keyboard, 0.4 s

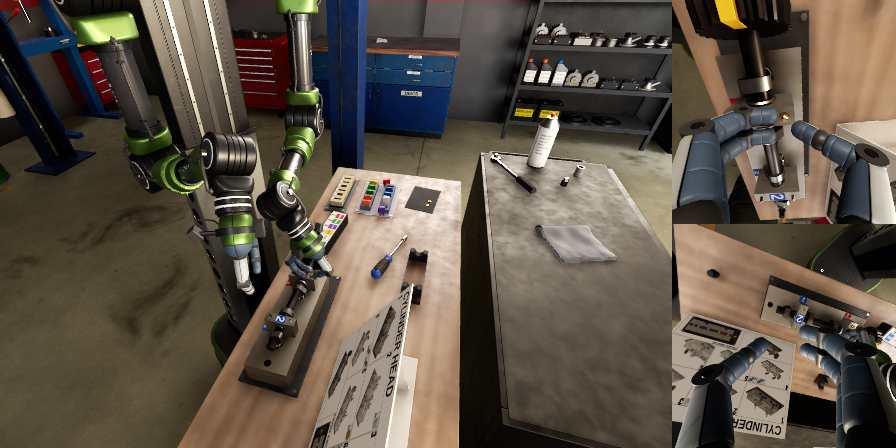R -179 489 460, 0 100 0, -13 0 99, 35, tips 0 -27 146, 12 25 147, -12 25 147. L -85 678 636, 1 100 0, 89 0 -46, 14, tips 0 16 129, 12 -15 131, -12 -15 130. Base. Camera 1599, -2 62 79, 100 2 0

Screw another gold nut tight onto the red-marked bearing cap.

L> f1 x5 thumb 0 -4 0 index 0 4 0 middle 0 4 0
